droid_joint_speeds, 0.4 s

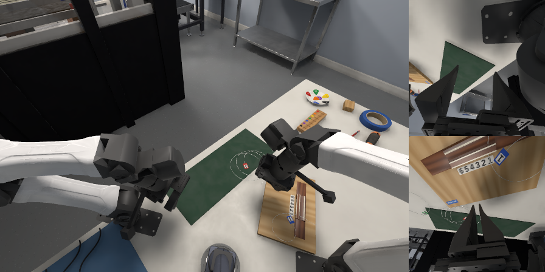R joints 47 -8 123 53 88 -31, 241 -132 70, 12 18 -98, -97 21 -8, 10. L joints 69 -47 142 69 104 49, 110 194 79, 32 -16 -93, 30 95 -6, 75. Camera -85 20 642, 63 16 -76, 25 -97 0

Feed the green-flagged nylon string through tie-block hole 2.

[-0.20, -0.14, 0.06, -0.25, 0.03, 0.38, 0.87, 0.00, 0.00, 0.00, 0.00, 0.00, 0.00, 0.00]
